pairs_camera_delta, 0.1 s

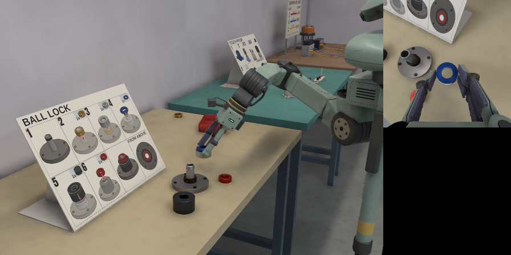R 48 60 1314, -56 79 24, -6 -33 94, 48. Base. Camera 1423, 0 -95 -32

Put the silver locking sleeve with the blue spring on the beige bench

position x=+2 y=+22 z=+12 rotation rx=+0.2 ry=+0.6 rz=-0.2 grip=-8 | base forward=+0 left=+0 turn_left=+0.0
